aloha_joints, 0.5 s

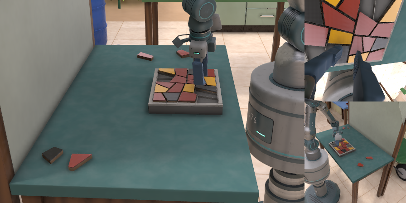R joints 11 10 140 -22 40 -135, 314 -114 76, -17 -22 -96, -58 -77 28, 35. Torso joints 140. Base. Camera 870 1006 604, -29 -85 -45, -94 33 -2
[0.186, 0.174, 2.443, -0.389, 0.697, -2.362, 0.39, 0.140, 0.000, 0.000, 0.000]

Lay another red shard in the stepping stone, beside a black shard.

[0.498, 0.281, 2.266, -0.409, 0.721, -2.528, 0.43, 0.140, 0.000, 0.000, 0.000]
